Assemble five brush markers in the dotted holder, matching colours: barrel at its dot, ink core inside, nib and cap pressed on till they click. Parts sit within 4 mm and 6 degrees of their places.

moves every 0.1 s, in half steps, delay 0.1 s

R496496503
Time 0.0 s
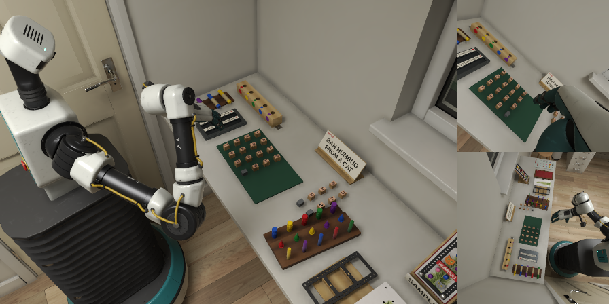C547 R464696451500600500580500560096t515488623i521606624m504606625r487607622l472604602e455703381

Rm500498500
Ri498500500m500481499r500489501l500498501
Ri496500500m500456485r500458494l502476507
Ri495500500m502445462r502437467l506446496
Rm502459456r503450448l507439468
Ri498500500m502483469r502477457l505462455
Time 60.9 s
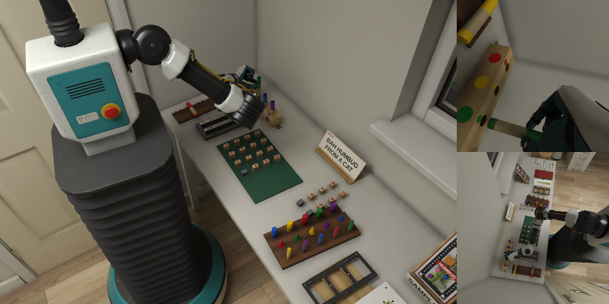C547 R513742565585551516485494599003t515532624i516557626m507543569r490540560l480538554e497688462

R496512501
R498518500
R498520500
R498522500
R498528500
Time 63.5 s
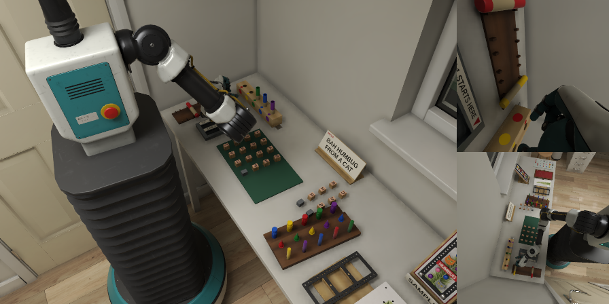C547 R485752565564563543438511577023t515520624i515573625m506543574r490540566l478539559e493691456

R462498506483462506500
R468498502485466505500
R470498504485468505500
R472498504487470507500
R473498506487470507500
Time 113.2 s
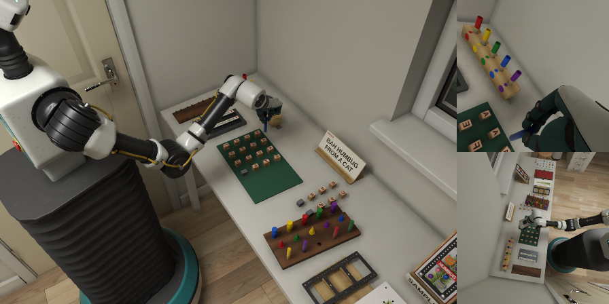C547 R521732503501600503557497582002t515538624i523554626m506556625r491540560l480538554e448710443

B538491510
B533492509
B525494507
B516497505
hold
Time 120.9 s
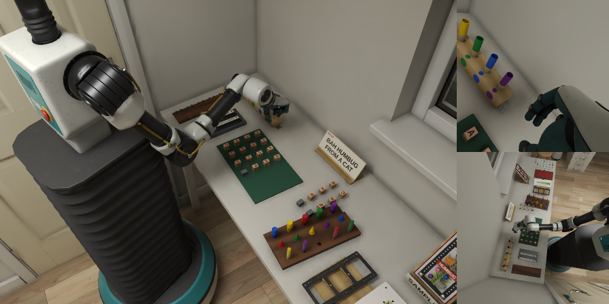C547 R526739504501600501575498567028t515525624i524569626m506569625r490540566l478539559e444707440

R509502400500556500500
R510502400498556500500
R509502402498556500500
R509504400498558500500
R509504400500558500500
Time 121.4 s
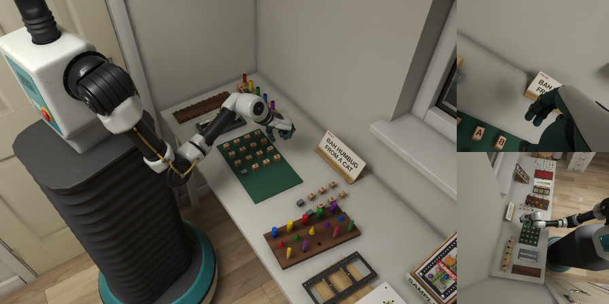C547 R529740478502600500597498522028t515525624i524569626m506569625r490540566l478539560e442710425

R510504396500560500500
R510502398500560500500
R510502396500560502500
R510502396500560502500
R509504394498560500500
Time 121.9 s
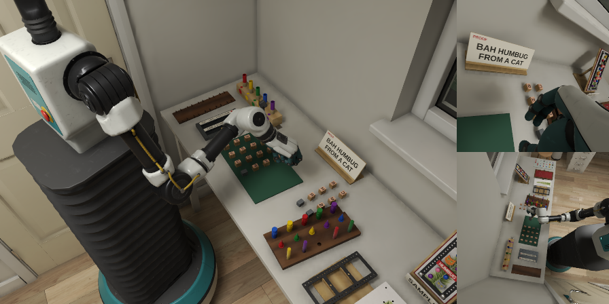C547 R532742451501600500595499470028t515525624i524569626m506569625r490540566l478539560e445708408

R510504396498560500500
R510502396498560500500
R512502396500560500500
R511502394500560500500
R510502390500558502500
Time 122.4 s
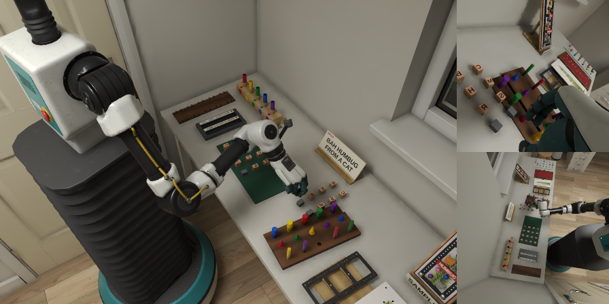C547 R535743424501600500567500426028t515525624i524569626m506569625r490540566l478539560e453700393

R511502383500552502500
R511504382498542500500
R510506390498530500500
R509508404500518500500
R505512436500508500500
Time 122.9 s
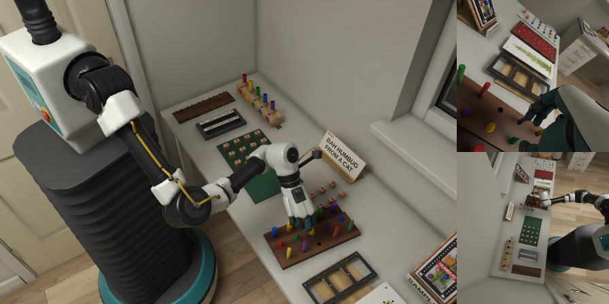C547 R538746395500600500535500406028t515525624i524569626m506569625r490540566l478539560e461683374

R503514465
R500510488
hold
hold
hold
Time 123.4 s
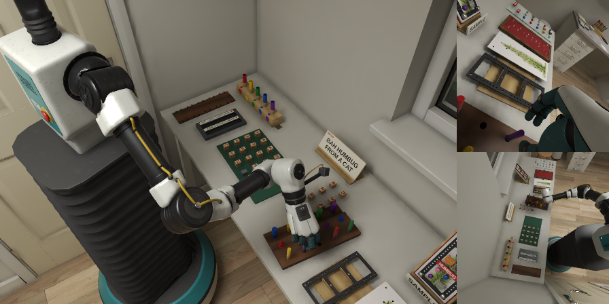C547 R538748387500600500533500406028t515525624i524569626m506569625r490540566l478539560e461681372

hold
hold
R500496502
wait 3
R501510504500502500500t500505500i500494500m500495500
R501522504
R499530504t500505500i500494500m500495500
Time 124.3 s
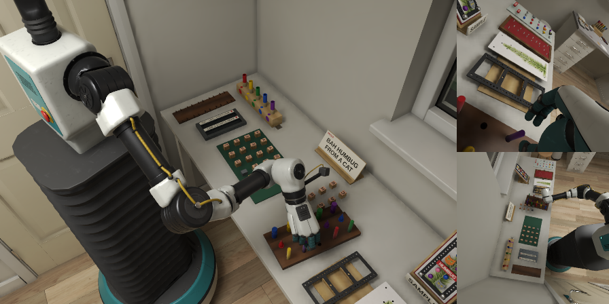C547 R539750388500600500532500405023t515528624i524566626m506566625r490540566l478539560e460684375

R498528502t500504500i500494500m500495500
R498516502t500504500i500494500m500495500
Rt500504500i500494500m500495500
R498498500t500504500i500494500m500495500
Rt500505500i500494500m500495500
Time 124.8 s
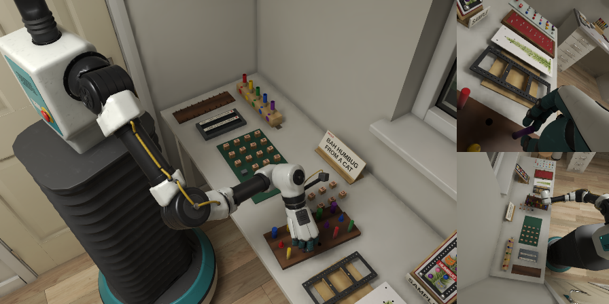C547 R539755388500600500532500405008t515534624i524557626m506558625r490540566l478539560e459687378

Rt500505500i500495500m500495500
Rt500501499m500499499
Rt500505498i499496498m500498498r500500499
Rt501509496i498495497m500496497r500500497l500500497
Rt501510497i498497498m500496498l501500497
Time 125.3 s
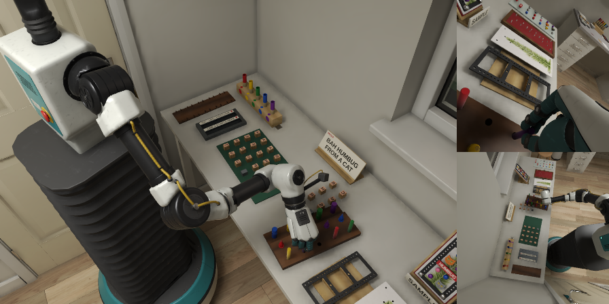C547 R539755388500600500532500405002t515536624i524551626m506556625r490540565l478539559e459687378

Rt501507498i499498499r500500497
Rr500500497l501501498
Rm500497499l501499499
hold
Rl501499499
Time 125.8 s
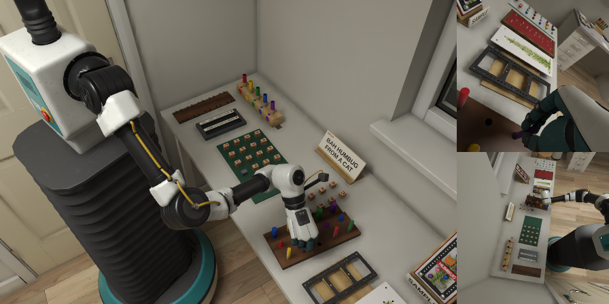C547 R539755388500600500532500405001t515537624i524552625m506556625r490540561l479539556e459687378

Rt500506499l501499499
hold
hold
hold
hold
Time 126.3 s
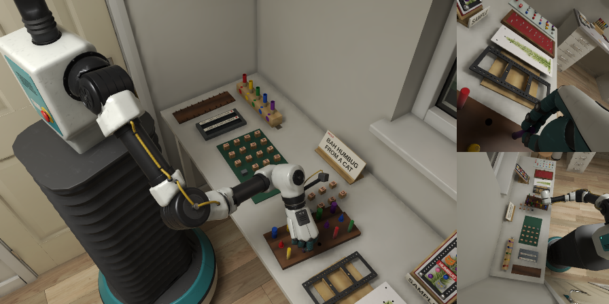C547 R539755388500600500532500405001t515537624i524552625m506556625r490540561l480538555e459687378

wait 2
R500476502
R499456506
R497434525500494500500
R494424550500488500500
R493432585500476500500
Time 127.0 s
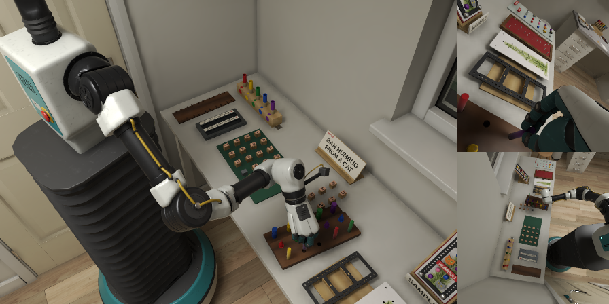C547 R538744393500600500536500407001t515537624i524552625m506556625r490540561l480538555e462681372

R491452610500462500500
R490466622500450500500
R492474620500442498500
R492478614500438498500
R491480610500436498500
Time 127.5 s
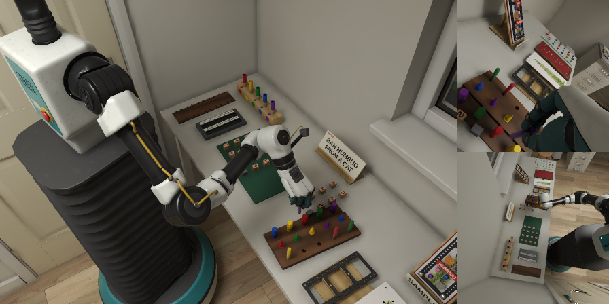C547 R537736418501600500568499427001t515537624i524552625m506556625r490540561l480538555e456694386

R491480608500436500500
R491480608502436500500
R491480606502438498500
R491480606502438498500
R490480604500438498500
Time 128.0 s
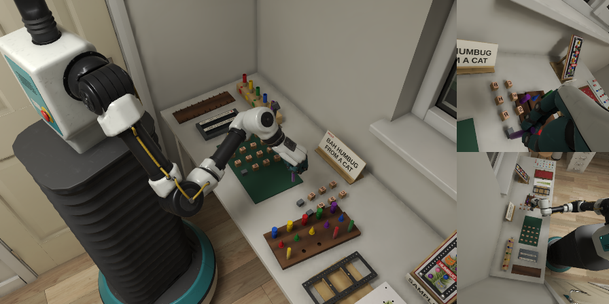C547 R535731446502600501597499474001t515537624i524552625m506556625r490540561l480538555e451704401

R492480604500438500500
R492480604500440500500
R492480602502440498500
R490480602502440498500
R490480602502440498500
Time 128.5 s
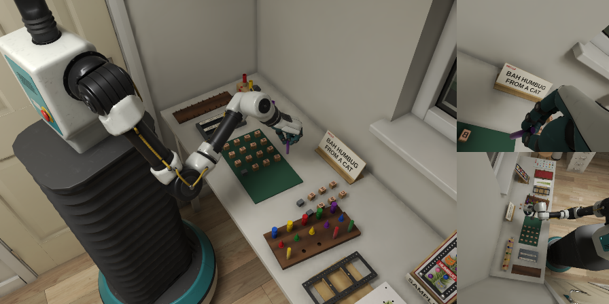C547 R533726472502600501596498527001t515537624i524552625m506556625r490540561l480538555e451707418

R490478604500438500500
R490480604500438500500
R490478604500438498500
R490478604502438498500
R491478608502438498500
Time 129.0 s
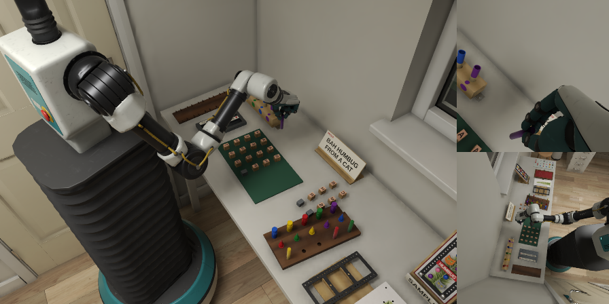C547 R531721501502600502564497577001t515537624i524552625m506556625r490540561l480538555e456703438

R490478612502438500500
R489476618500444500500
R490476622502452498500
R488484615502466498500
R489496596502478498500
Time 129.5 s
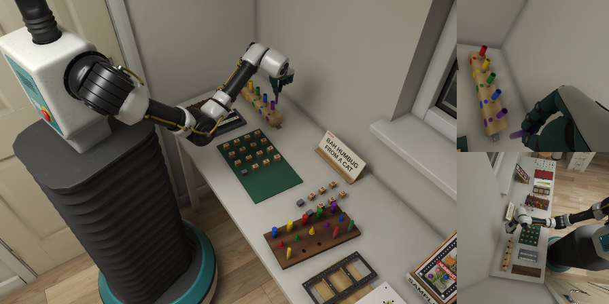C547 R529717529501600503526497596001t515537624i524552625m506556625r490540561l480538555e463689462

R490510563
R494520530500496500500
R498516509500500500500
hold
hold
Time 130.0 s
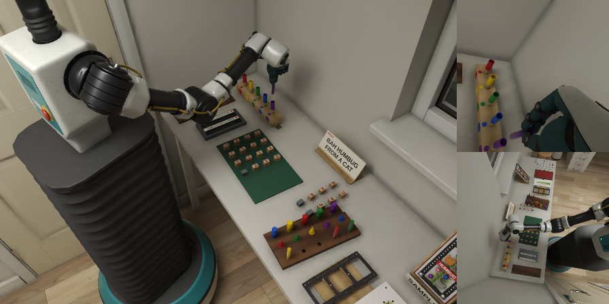C547 R528721540500600503519497598001t515537624i524552625m506556625r490540561l480538555e463684468

hold
hold
hold
R496496499
R495496497
hold
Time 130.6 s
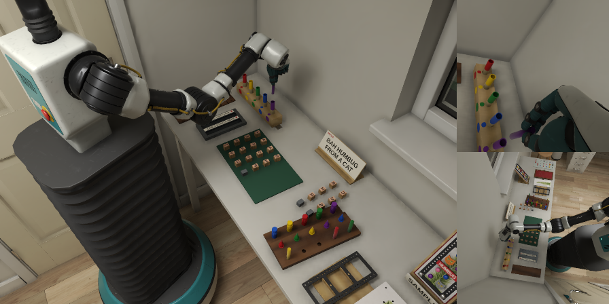C547 R528721540501600503519497598001t515537624i524552625m506556625r490540561l480538555e463685468

hold
hold
R496512501495500497500
R494528501491500496500
R492536502491500496500
R496534501493500497500
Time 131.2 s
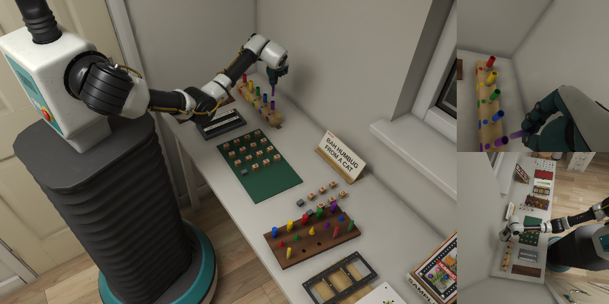C547 R528725540502600499519500598001t515537624i524552625m506556625r490540561l480538555e461685469

R496528501
R496520501
R496518499
R498520498
R498526498
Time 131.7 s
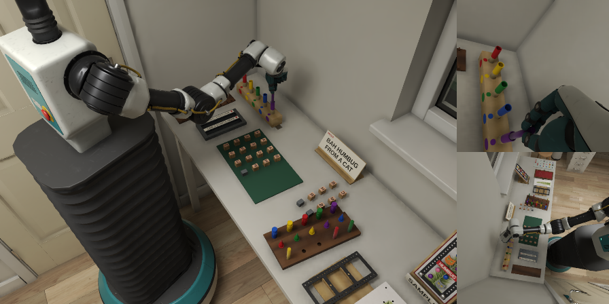C547 R528732540503600497519502598001t515537624i524552625m506556625r490540561l480538555e461685469

R498528500
R498532500
R498532500
R498528498
R498520498
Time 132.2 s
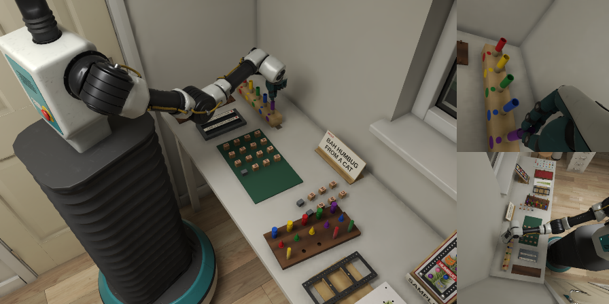C547 R528741540503600497519502598001t515537624i524552625m506556625r490540561l480538555e461685469

R496510501
hold
R496496501
hold
hold
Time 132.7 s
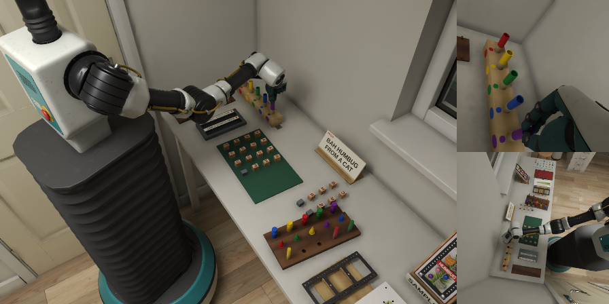C547 R528743540503600497519502598001t515537624i524552625m506556625r490540561l480538555e461685469

hold
Rt500503499i500498499m500498499l500500499
R498492498t501500500i500499500m500499500l500500501
R499480494t500498500i500502500m500502500l500500501
R496468482t500496500i500505500m500504500l501500500
R496468450500496500500t500490500i500514500m500511500r500500501l500500501
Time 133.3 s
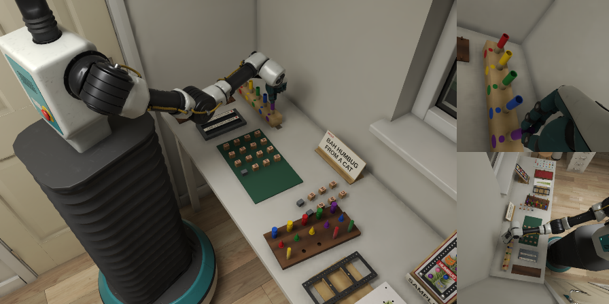C547 R528741539503600498519502598004t515536625i524553626m506557626r490540561l479538555e461686468

R497476415500492500500t500489500i499517500m500513500r500500502
R498490388500484500500t500493500i499512499m500508499r500501503l500500502
R500500369498478500500i497499498m500500498r500501503
R498504366498470502500i499498500m500499500r500500502l500500502
R498504366498464502500i500498500m500498500r500500502
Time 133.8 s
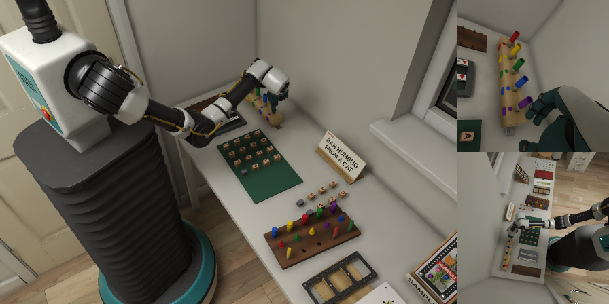C547 R528738511504600498504502600030t515525625i523571625m506570625r490541564l479538557e462698445

R496504370500460502500
R496504370500458502500i500499500r500500501l500501501
R496504370500458502500
R496504368498458502500
R498506368498458502500
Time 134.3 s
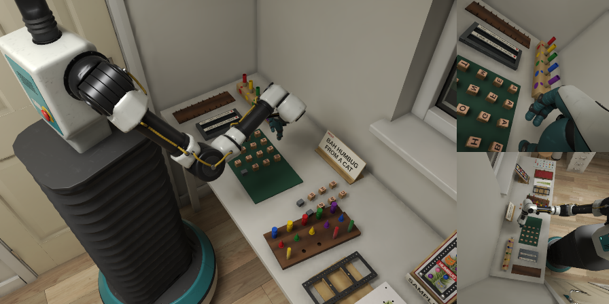C547 R527740482504600499472502596028t515525625i523569625m506568625r490541566l478539559e469696414

R498504368500458502500
R498504370501460504500
R498504370500460502500
R496504370498460502500
R497504372498460502500
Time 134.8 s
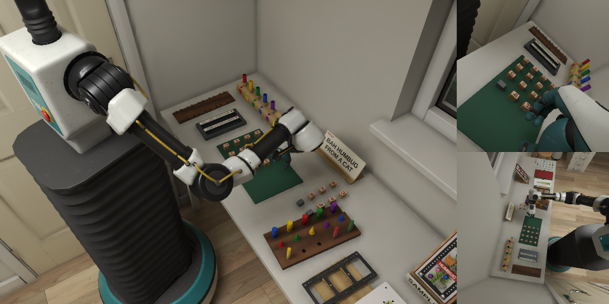C547 R527742448502600500440501580028t515525625i523569625m506568625r490541566l478539559e474684391

R497504372498458502500
R498504370500458502500
R497504372500460502500
R497504374498462500500
R497504374498466500500
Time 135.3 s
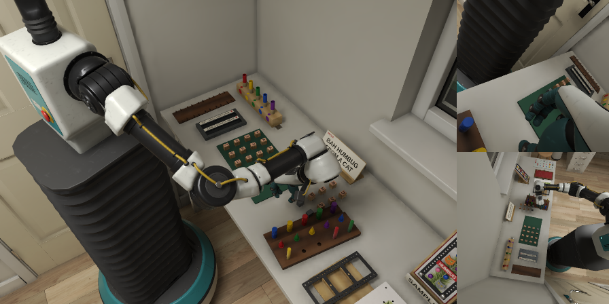C547 R527744415501600501415500553028t515525625i523569625m506568625r490541566l478539559e476674381

R495504374498472500500
R495506383498480500500
R496508399498488500500
R496512429500494500500
R496516462
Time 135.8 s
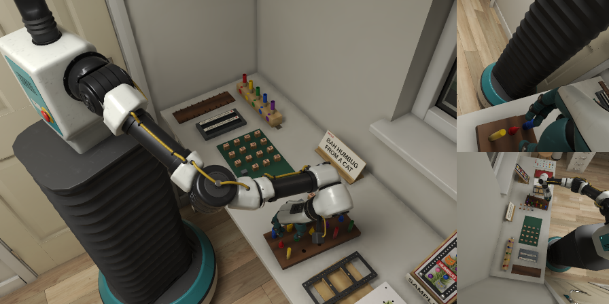C547 R526747384500600501407500536028t515525625i523569625m506568625r490541566l478539559e477670378

R495510487
R496502499498500500500
hold
hold
hold
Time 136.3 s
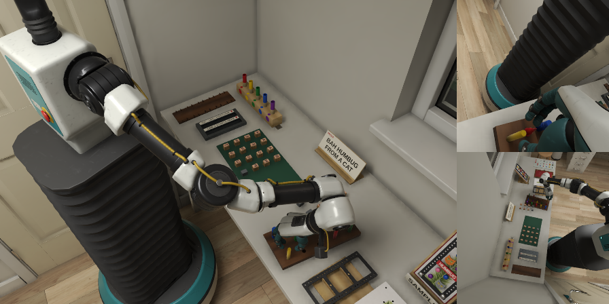C547 R526749382500600500407500536028t515525625i523569625m506568625r490541566l478539559e477671380

hold
hold
R496494503
hold
R496494503
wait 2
R496508503t500505500i500495500m500495500
R496520501
R496528503t500505500i500495500m500495500
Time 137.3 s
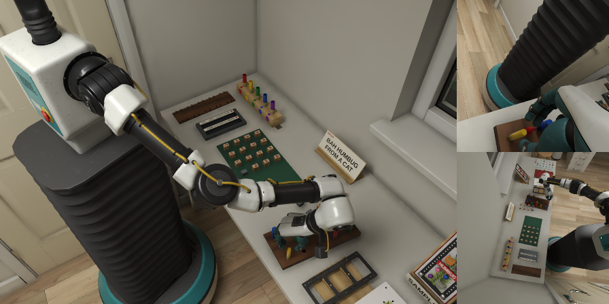C547 R526751382500600501407500536021t515529625i523565625m506565625r490541566l478539559e478673383

R496524503t500505500i500495500m500495500
R495514503t500505500i500495500m500495500
R495502503t500505500i500495500m500495500
Rt500505500i500495500m500495500
Rt499505500i500495500m500495500
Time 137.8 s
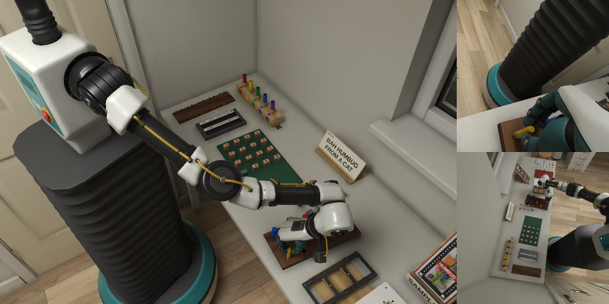C547 R527755382500600500407500536007t516536625i524558626m506557625r490541566l478539559e479676388

Rt499505500i500495500m500495500
Rt500502499i500499499m500499499
Rt501507497i499498498m500498498
Rt501511495i499496498m500496497r500500497l501501498
Rt501511496
